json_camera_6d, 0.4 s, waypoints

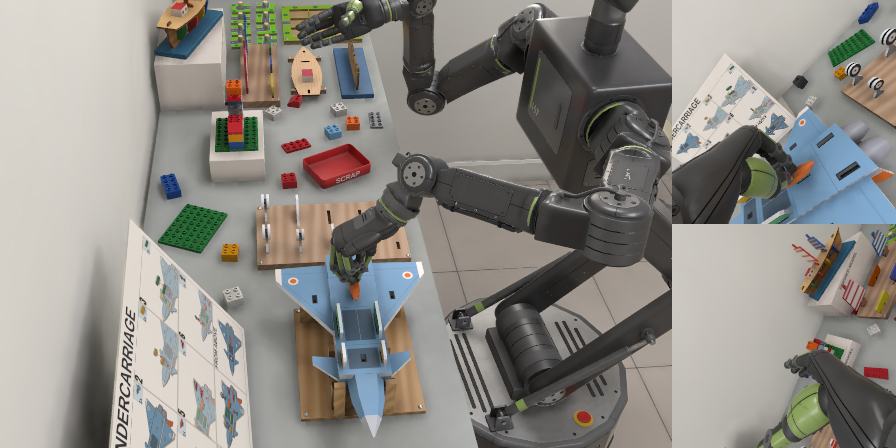R -28 -400 1605, -60 49 -63, -74 -5 67, 96, tips 15 -12 123, 21 106 124, 4 106 125, -13 107 122, -28 104 102. L 30 86 1344, -1 84 54, 100 -4 9, 0, tips 15 -43 124, 24 -50 125, 6 -51 125, -10 -41 59, -21 -41 53. Base. Camera 1081, 2 -76 -65
{"right": {"position": [-0.028, -0.400, 1.605], "rotation": [-0.295, -0.868, -0.399, -0.743, -0.054, 0.668], "gripper": 0.096, "thumb": [0.015, -0.012, 0.123], "index": [0.021, 0.106, 0.124], "middle": [0.004, 0.106, 0.125], "ring": [-0.013, 0.107, 0.122], "little": [-0.028, 0.104, 0.102]}, "left": {"position": [0.030, 0.086, 1.344], "rotation": [-0.097, -0.538, 0.837, 0.995, -0.041, 0.089], "gripper": 0.000, "thumb": [0.015, -0.043, 0.124], "index": [0.024, -0.050, 0.125], "middle": [0.006, -0.051, 0.125], "ring": [-0.010, -0.041, 0.059], "little": [-0.021, -0.041, 0.053]}, "base": [0.000, 0.000, 0.000]}

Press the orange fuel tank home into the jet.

{"right": {"position": [-0.028, -0.399, 1.604], "rotation": [-0.296, -0.868, -0.399, -0.742, -0.055, 0.668], "gripper": 0.096, "thumb": [0.015, -0.012, 0.123], "index": [0.021, 0.106, 0.124], "middle": [0.004, 0.106, 0.125], "ring": [-0.013, 0.107, 0.122], "little": [-0.028, 0.104, 0.102]}, "left": {"position": [0.027, 0.061, 1.346], "rotation": [-0.098, -0.533, 0.841, 0.995, -0.035, 0.094], "gripper": 0.013, "thumb": [0.015, -0.030, 0.125], "index": [0.024, -0.063, 0.126], "middle": [0.006, -0.063, 0.126], "ring": [-0.010, -0.040, 0.065], "little": [-0.021, -0.040, 0.056]}, "base": [0.000, 0.000, 0.000]}
